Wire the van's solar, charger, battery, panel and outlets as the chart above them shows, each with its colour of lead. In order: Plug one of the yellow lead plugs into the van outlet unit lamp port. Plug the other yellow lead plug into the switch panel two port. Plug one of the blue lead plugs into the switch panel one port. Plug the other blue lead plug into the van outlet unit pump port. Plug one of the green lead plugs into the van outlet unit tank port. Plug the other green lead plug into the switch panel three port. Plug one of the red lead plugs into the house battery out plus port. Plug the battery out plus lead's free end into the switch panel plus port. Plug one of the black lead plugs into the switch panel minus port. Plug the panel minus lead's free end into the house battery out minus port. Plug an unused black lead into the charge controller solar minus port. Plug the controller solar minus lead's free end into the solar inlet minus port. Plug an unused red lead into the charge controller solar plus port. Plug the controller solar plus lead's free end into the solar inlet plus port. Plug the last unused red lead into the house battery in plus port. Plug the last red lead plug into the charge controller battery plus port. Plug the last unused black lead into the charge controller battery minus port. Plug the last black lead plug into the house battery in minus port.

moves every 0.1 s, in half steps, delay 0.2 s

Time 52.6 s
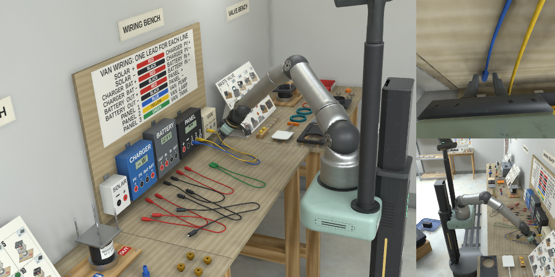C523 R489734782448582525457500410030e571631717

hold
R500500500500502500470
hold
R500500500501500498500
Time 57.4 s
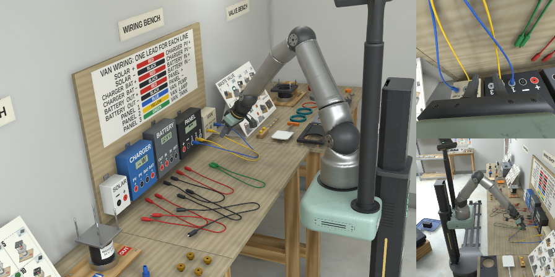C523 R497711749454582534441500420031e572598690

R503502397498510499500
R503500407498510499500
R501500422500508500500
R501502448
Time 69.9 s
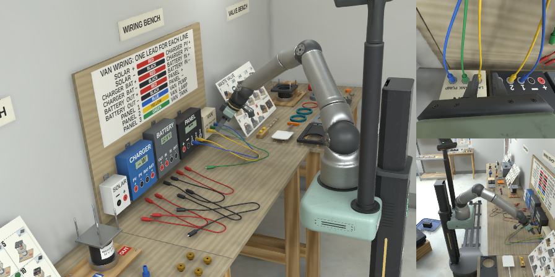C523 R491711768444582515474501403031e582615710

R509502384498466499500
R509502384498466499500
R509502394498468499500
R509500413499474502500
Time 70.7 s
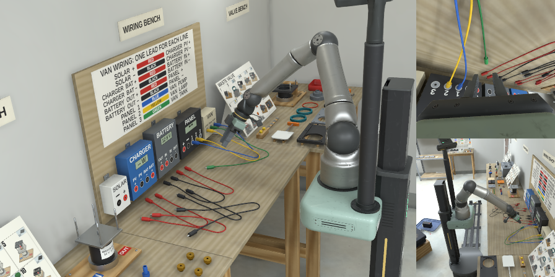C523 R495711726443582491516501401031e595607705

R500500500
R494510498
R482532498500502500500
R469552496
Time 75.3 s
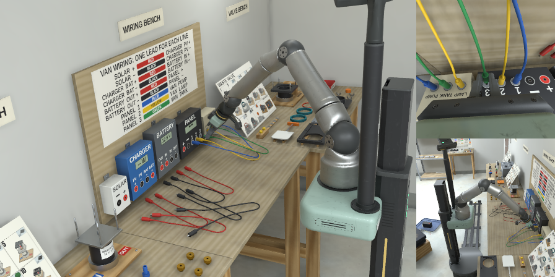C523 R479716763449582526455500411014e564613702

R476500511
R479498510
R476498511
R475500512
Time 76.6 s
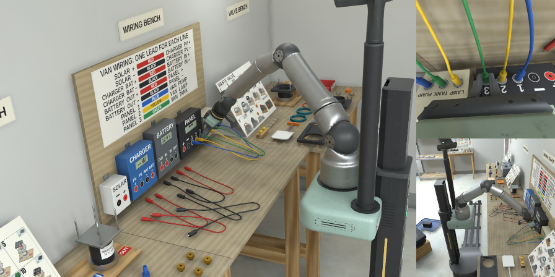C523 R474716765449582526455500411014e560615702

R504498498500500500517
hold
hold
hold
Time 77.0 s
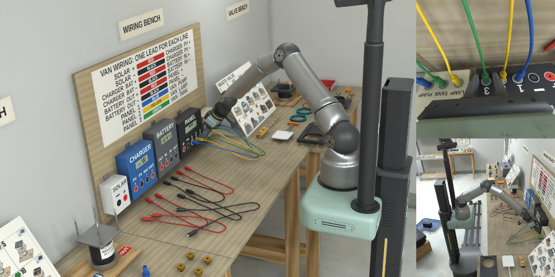C523 R474716765449582527455501411031e561615702

R503498499
R513482487499502502500
R522468469
R508470443500506500500
R485486421501508498500
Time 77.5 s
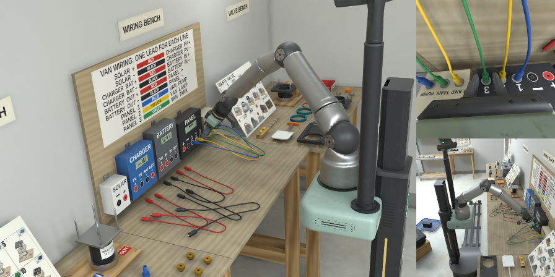C523 R476715764448581526454500411031e562613701

R472496408500510500500
R472500410498510499500
R470502411498510499500
R466500409500510500500
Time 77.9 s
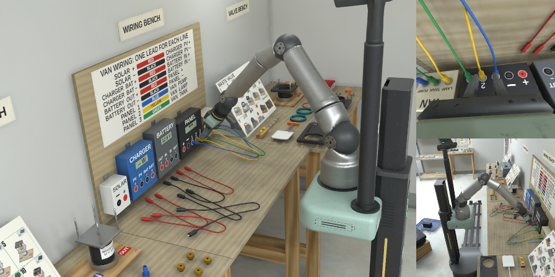C523 R474711748450581530450500414031e558604689

R469500408500510500500
R469500408501508498500
R468500410501508498500
R470500414500510500500
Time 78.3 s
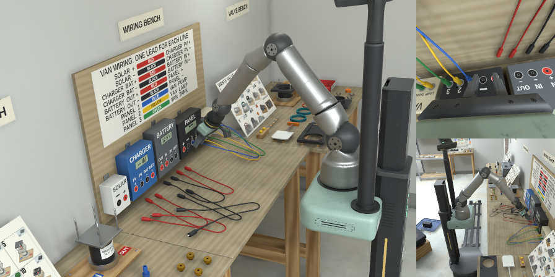C523 R467711728452581533443500418031e548599671

R474502426500508500500
R479502444500506500500
R489502469
hold
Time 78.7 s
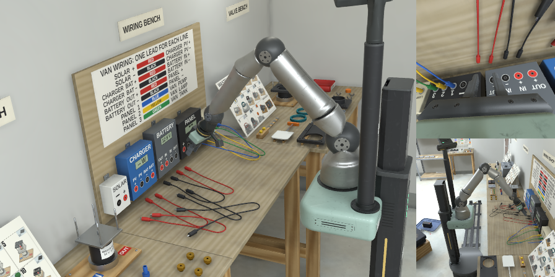C523 R461711708455581536438500422031e538598648

hold
R500500500
hold
hold
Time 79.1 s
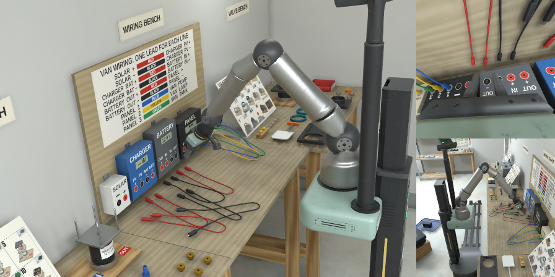C523 R460711706455581537437500423031e537598647

R498500499
hold
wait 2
R489522510
R478544519
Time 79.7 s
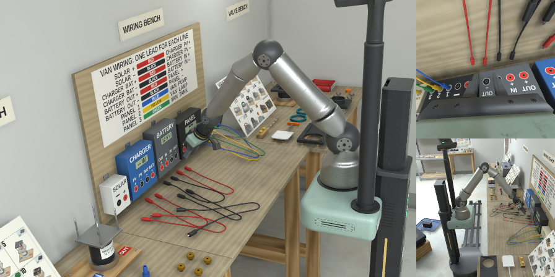C523 R460711706455581537437500422031e537598646

R469562525
R467568529500498500500
R464572529
R467566529
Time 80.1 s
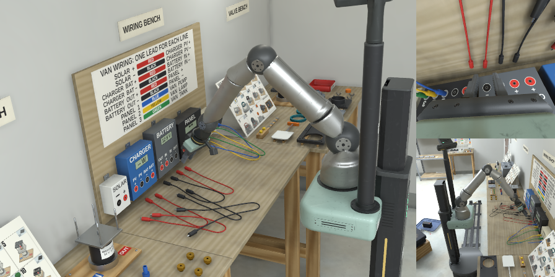C523 R455719709455582537437500423031e531605651

R474550521
R481536514
R490520508
hold
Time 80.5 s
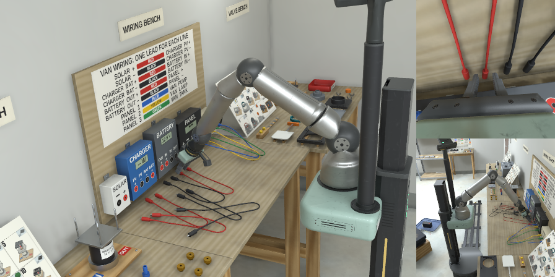C523 R448733715455582536437500422031e523617659

hold
R500500500500500500470
hold
hold
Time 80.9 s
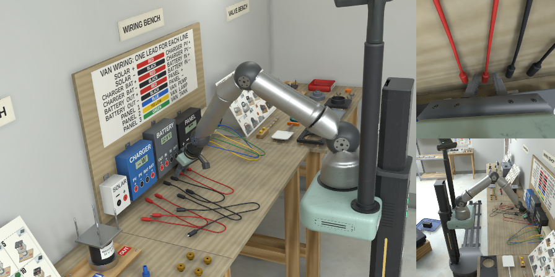C523 R447736716455582536437500422031e521619660

hold
hold
hold
R519488489
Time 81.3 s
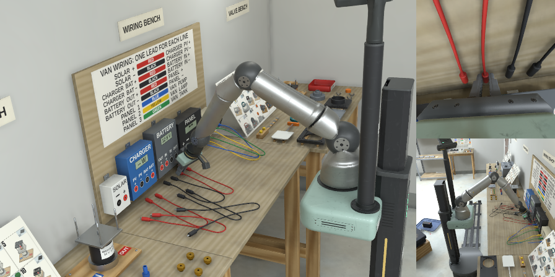C523 R447736716455582536437500422014e521619660

R537474476500498500500
R532452461500494500500
R516442450500492500500
R493448434500488500500
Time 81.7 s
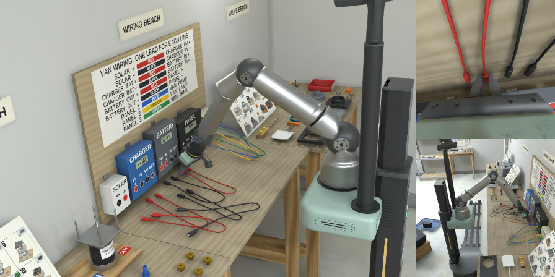C523 R452732713454581536438500421014e526612658

R474460423498484499500
R462466423501482498500
R460468426500482500500
R457476448500486500500
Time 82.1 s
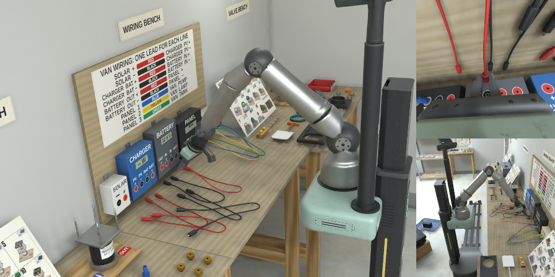C523 R449721698451582531447500415014e530605648

R460486474500490500500
R476494489
R492498497
hold
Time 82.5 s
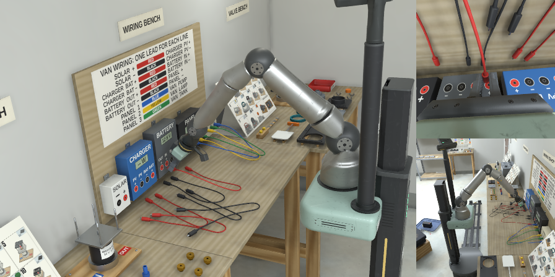C523 R442717688449582526455500411014e530605645

hold
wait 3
R501498503
hold
R500500500
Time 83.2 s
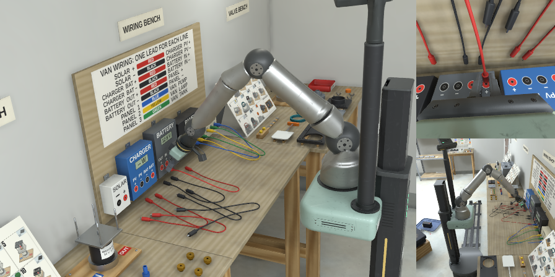C523 R441716688448582526455500411014e529605645

hold
hold
hold
R490500505
R482498510
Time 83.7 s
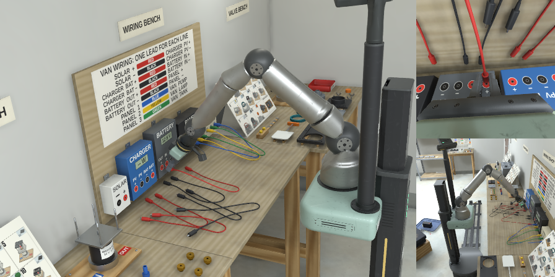C523 R441716688448582526455500411014e529605645

R478500512
R479500510
R476500511
R472500513
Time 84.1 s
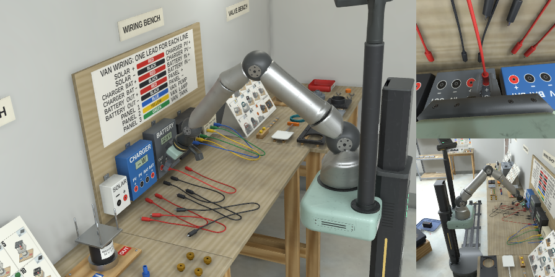C523 R437716690449582526455500411014e528607646

R476500511
hold
hold
R490500505
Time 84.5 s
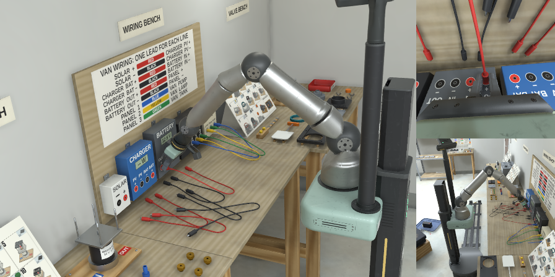C523 R436716690450583525455500411014e527608646

R500500500
R502500501
hold
hold
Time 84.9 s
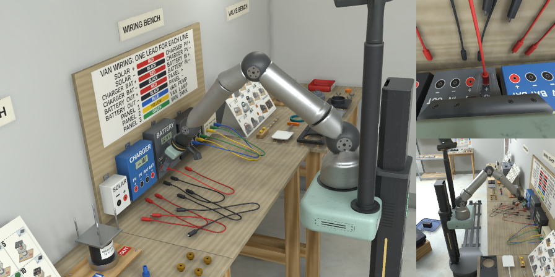C523 R436716690449582526455500411014e527608646

R503500499500500500517
hold
hold
R498500499
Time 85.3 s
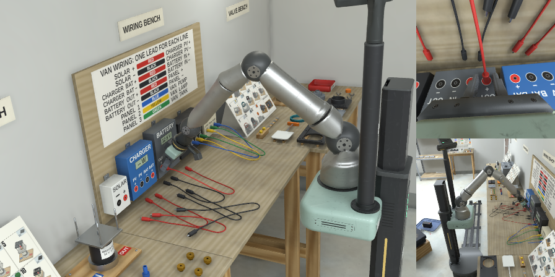C523 R437716691449582526455500411031e527607647

R513488499500502500500
R535470497500508500500
R560464515500516500500
R575480546500524500500
R582496572500528500500
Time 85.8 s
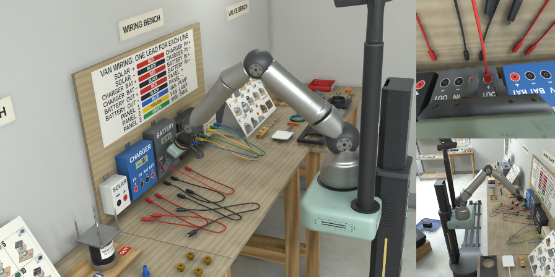C523 R442712690449582528452500412031e532602643

R583500578500530500500
R575500572500528500500
R563502560500524500500
R543502540500516500500
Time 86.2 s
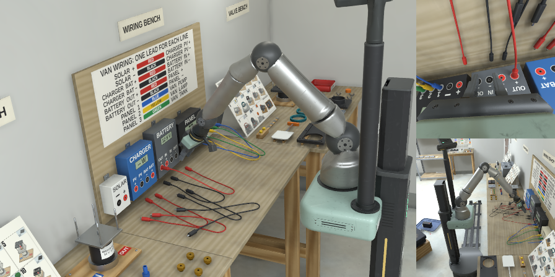C523 R457711703455582537436500423031e536599644

R520500518501508498500
hold
hold
hold
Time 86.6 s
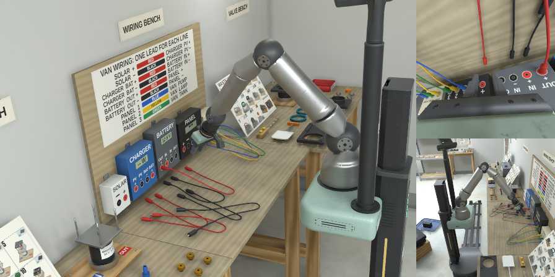C523 R467711712460582542427500431031e537598645

R490522508
R481544519
R473562530
R469570533499502502500
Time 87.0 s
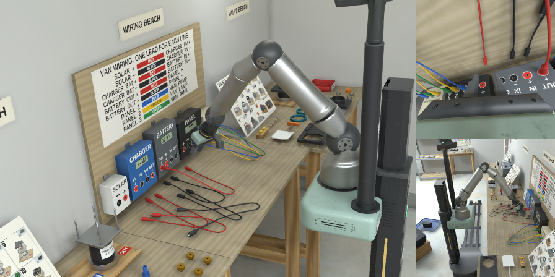C523 R466714713461582542427500432031e533602647

R469572533
R473564530
R479550525
R485538516
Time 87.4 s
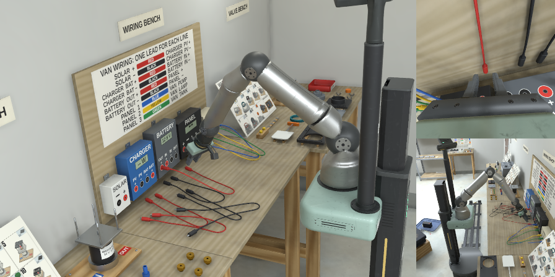C523 R460727720461582542426500432031e526611654

R492520509
hold
hold
R500500500500500500469
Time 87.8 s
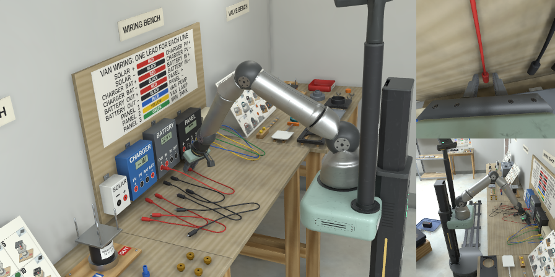C523 R456736724461582542426500432031e521618659

hold
hold
hold
hold
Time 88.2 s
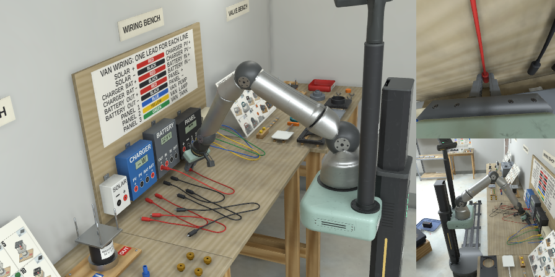C523 R456736724461582542426500432014e521618659

hold
R513474487500498500500
R524450478500494500500
R527438489500482500500
R523442508499470497500
R521448523500466500500
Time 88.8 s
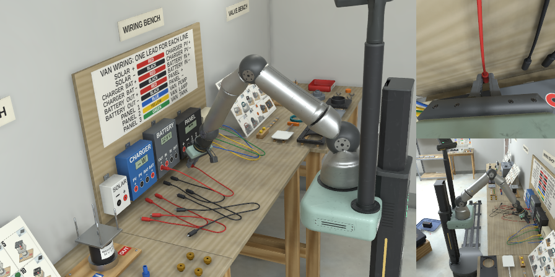C523 R460728721459582541429500429014e525613657

R512458529499466502500
R497470534500470500500
R485478531500478500500
R487490516500488500500
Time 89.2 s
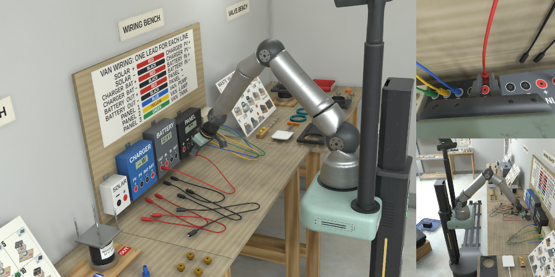C523 R463717727450582529451500413014e545604677

hold
hold
hold
R491500506
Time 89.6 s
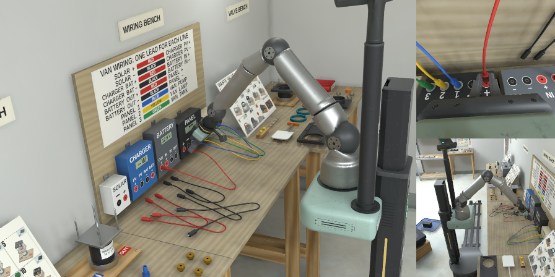C523 R461716729449582526455500410014e547605681

R481498511
R478500512
R479500510
R478498512
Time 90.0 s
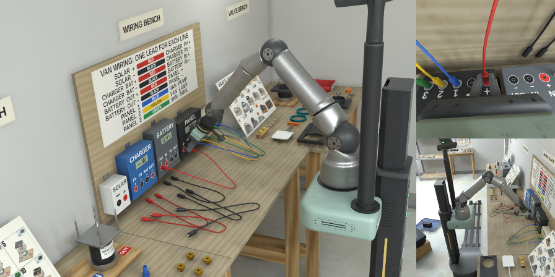C523 R459716730449582526455500411014e546606682

R474498514
R475500512
hold
hold
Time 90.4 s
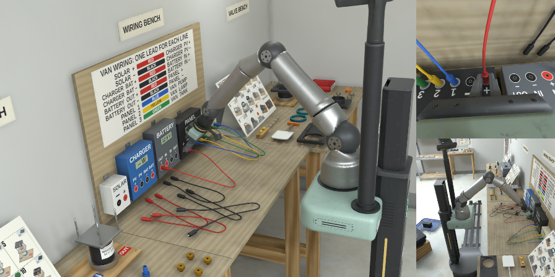C523 R457716731450583525455500411014e544608682

R492498505
R502500501
R503500499
hold
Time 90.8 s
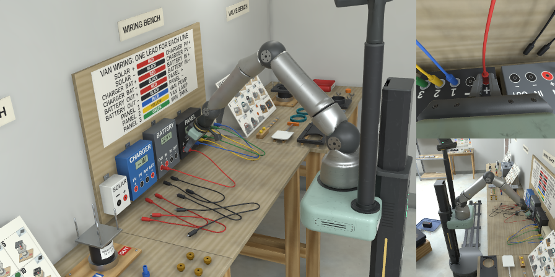C523 R457716731450582526455500411014e544608682

hold
R503498499500500500517
hold
hold
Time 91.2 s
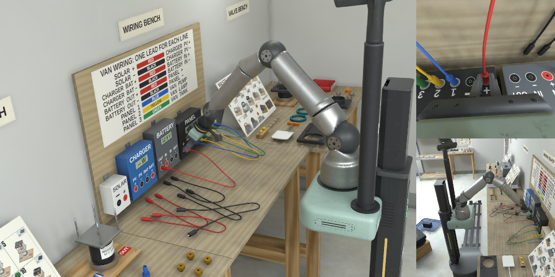C523 R457716731448582526455500411015e545607682

hold
R508490491
R522472476
R523466450500498500500
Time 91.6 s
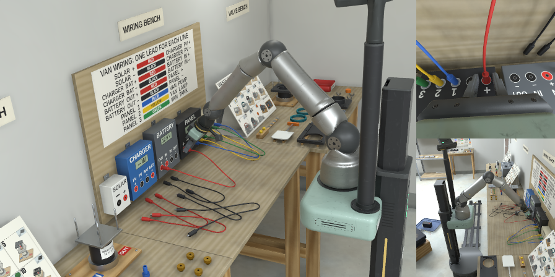C523 R457716731449582526455500411031e545607682

R509480420500494500500
R492494402500494500500
R488500397498494499500
R489502407498494499500
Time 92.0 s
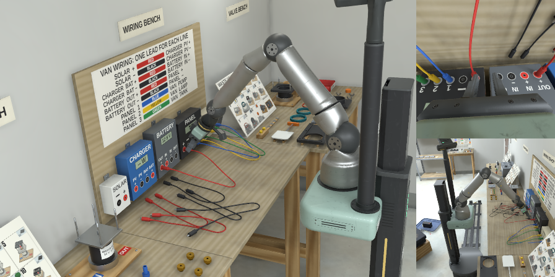C523 R460711718448582525458500409031e549600675

R491502422500494500500
R493500448
R498500477
R499502497
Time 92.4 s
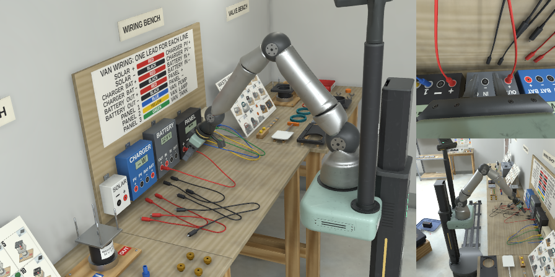C523 R458711699447582522462500408031e546596662

hold
hold
R487520506
R473544511
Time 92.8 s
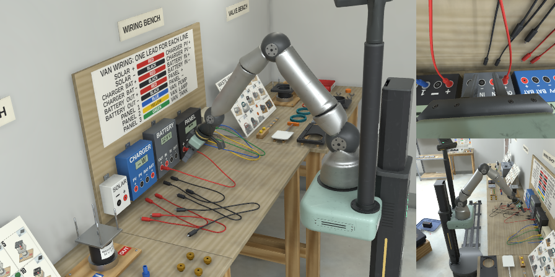C523 R458711697447582522462500408031e545596660

R463564516
R457568518
R457570518
R461566515
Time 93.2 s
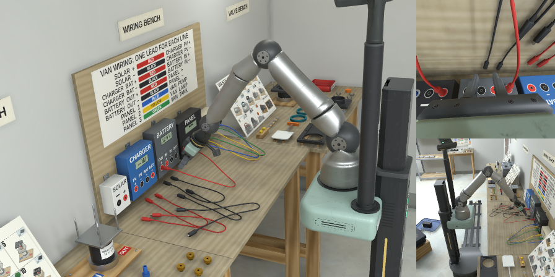C523 R452721700447582522462500408031e538602664

R468552513
R476538508
R488518504
hold
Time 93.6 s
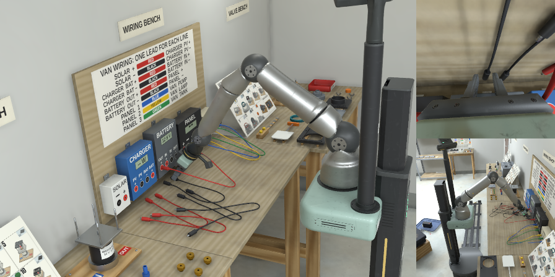C523 R443734703447582522462500408031e528615668

hold
R500500500500500500469
hold
hold
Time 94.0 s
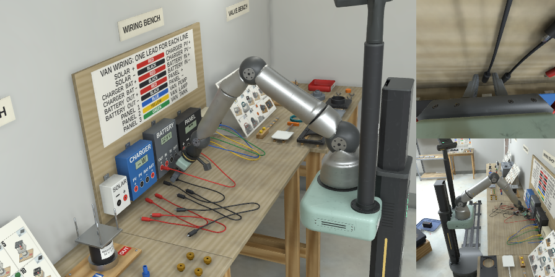C523 R443736704447582522462500408031e526617669

hold
hold
hold
R518482490
R535460482
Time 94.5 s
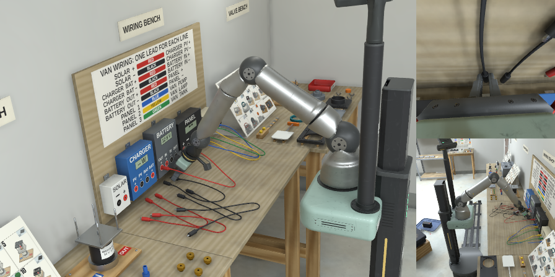C523 R443735704447582522462500408013e526617669

R540432483
R535418490
R536416504500502500500
R540426523500504500500
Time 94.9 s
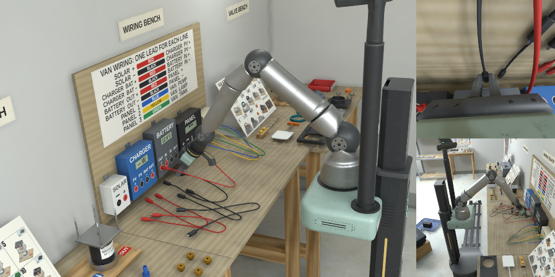C523 R448727701447581522462500408013e532609666

R541454555
R540480578500504500500
R536496591500504500500
R535500592500504500500
